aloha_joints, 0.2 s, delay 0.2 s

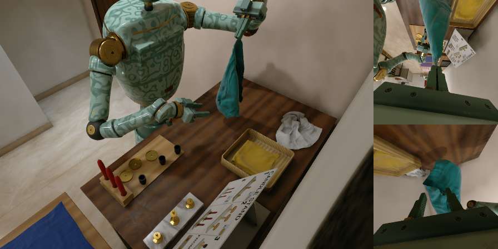R joints 25 38 -27 125 93 -65 -10, 437 -66 217, 30 86 -41, -94 33 1, 47. L joints 87 30 -29 101 148 -127 22, 460 104 494, 7 -70 -71, 99 -5 15, 1. Torso joints 313. Base. Camera 897 -651 897, -48 50 -72, 74 67 -2
[1.518, 0.526, -0.515, 1.756, 2.582, -2.219, 0.376, 0.01, 0.442, 0.660, -0.471, 2.177, 1.620, -1.129, -0.174, 0.43, 0.313, 0.000, 0.000, 0.000]

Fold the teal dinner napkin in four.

[1.518, 0.526, -0.515, 1.756, 2.582, -2.219, 0.376, 0.00, 0.441, 0.660, -0.471, 2.177, 1.620, -1.129, -0.174, 0.43, 0.313, 0.000, 0.000, 0.000]
